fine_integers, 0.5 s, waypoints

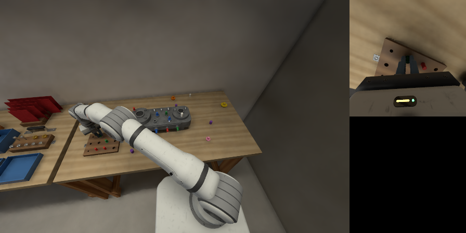R 462 613 33, 0 -1 -100, 58 -82 0, 10. Base. Head -3 49. Camera 1 146 725, 65 -3 -76, -5 -100 0
46191,61279,3291,29871,9532,-45,1028,0,0,0,-513,8623

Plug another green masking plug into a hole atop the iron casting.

46198,61003,5576,29870,9531,-45,47,12,0,4,-511,8624
